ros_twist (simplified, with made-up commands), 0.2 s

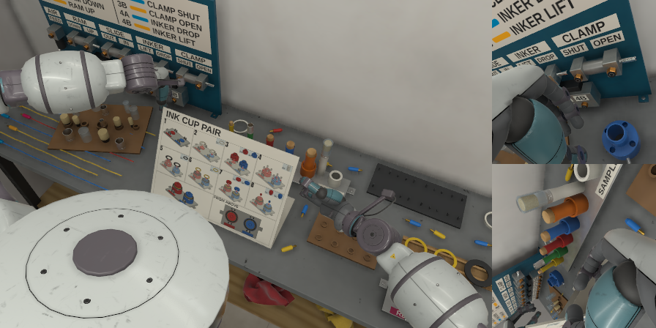R 631 4 190, -2 97 26, 45 24 -86, 11, tips 24 36 133, 26 80 136, 9 55 93. L 661 493 180, 3 0 -100, -78 -63 -2, 24, tips 21 -36 153, 33 -80 154, 9 -80 154. Base. Camera 40 -209 1059, 51 33 -80, 55 -84 1

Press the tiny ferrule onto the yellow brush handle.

right_twist: {linear: {x: 0.000, y: 0.000, z: 0.000}, angular: {x: 0.00, y: 0.00, z: 0.00}}
right_gripper: {position: 0.011}
right_thumb: {thumb_x: 0.000, thumb_y: 0.000, thumb_z: 0.000}
right_index: {index_x: 0.000, index_y: 0.000, index_z: 0.000}
right_middle: {middle_x: 0.000, middle_y: 0.000, middle_z: 0.000}
left_twist: {linear: {x: -0.090, y: 0.221, z: -0.035}, angular: {x: -0.02, y: 0.03, z: 0.47}}
left_gripper: {position: 0.024}
left_thumb: {thumb_x: 0.000, thumb_y: 0.000, thumb_z: 0.000}
left_index: {index_x: 0.000, index_y: 0.000, index_z: 0.000}
left_middle: {middle_x: 0.000, middle_y: 0.000, middle_z: 0.000}
cmd_vel: {linear: {x: 0.000, y: 0.000}, angular: {z: 0.00}}
